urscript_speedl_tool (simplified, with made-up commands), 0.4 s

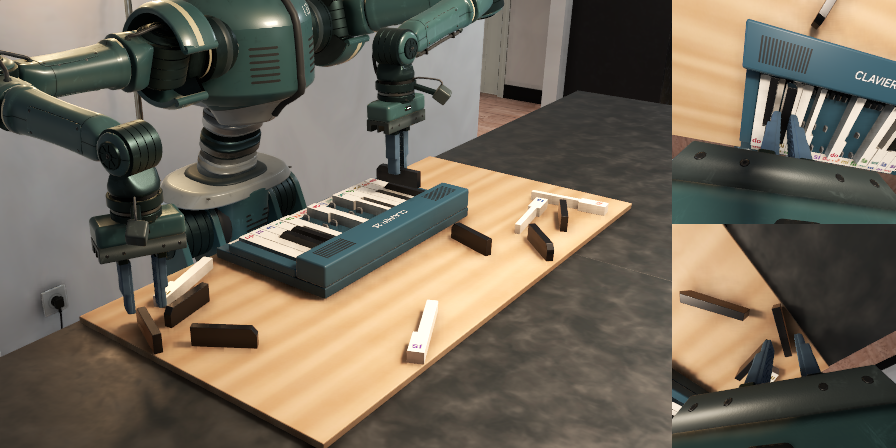R -255 518 955, -1 100 0, -89 -1 -45, 30. L 106 480 1376, 4 100 -3, -63 0 -78, 11. Base. Camera 587, 0 40 92, 100 1 0

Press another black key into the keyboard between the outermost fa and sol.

right: speedl(in_tool([0.007, 0.000, 0.019, 0.00, 0.00, 0.00]), a=5)
right: rq_move(185)
left: speedl(in_tool([-0.002, 0.000, 0.016, 0.00, 0.02, 0.01]), a=5)
left: rq_move(255)
set_base([0.000, 0.000, 0.000])
